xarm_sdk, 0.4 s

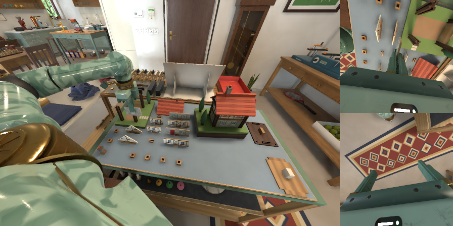R 230 -489 244, 1 -1 -100, 95 33 0, 110. L 353 466 187, 1 0 -100, 86 51 1, 3. Base. Head 39 42. Camera 138 53 542, 58 47 -67, 63 -77 0
right.set_servo_cartesian([229.6, -489.3, 243.8, 179.8, 0.5, 109.0])
right.set_gripper_position(850)
left.set_servo_cartesian([352.9, 465.7, 187.1, 179.6, 0.3, 120.9])
left.set_gripper_position(22)
base.move(0.0, 0.0, 0.0)
head.move(39.3, 41.9)

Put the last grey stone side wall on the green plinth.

right.set_servo_cartesian([229.5, -489.1, 243.9, 179.8, 0.5, 109.0])
left.set_servo_cartesian([356.5, 547.6, 207.9, 179.9, 0.1, 121.7])
left.set_gripper_position(1)
